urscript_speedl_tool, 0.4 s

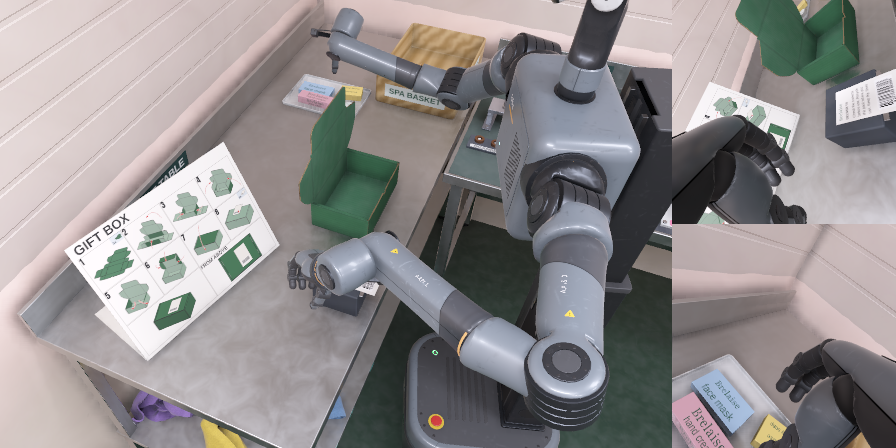R -4 943 1537, -12 99 5, 6 -5 100, 52, tips 17 13 124, 27 80 124, 6 81 125, -16 81 121. L -49 890 634, -25 97 -8, 28 -1 -96, 31, tips 17 -23 124, 26 -70 125, 6 -70 124, -15 -70 121. Base. Camera 1099, 0 74 67, 100 0 0

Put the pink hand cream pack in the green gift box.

speedl(in_tool([-0.005, 0.003, -0.001, 0.00, 0.00, 0.00]), a=5) # right
rq_move(117) # right
set_thumb([0.000, 0.000, 0.000]) # right
set_index([0.000, 0.000, 0.000]) # right
set_middle([0.000, 0.000, 0.000]) # right
set_ring([0.000, 0.000, 0.000]) # right
speedl(in_tool([0.001, -0.003, 0.001, 0.00, 0.00, 0.00]), a=5) # left
rq_move(173) # left
set_thumb([0.000, 0.000, 0.000]) # left
set_index([0.000, 0.000, 0.000]) # left
set_middle([0.000, 0.000, 0.000]) # left
set_ring([0.000, 0.000, 0.000]) # left
set_base([0.000, 0.000, 0.084])
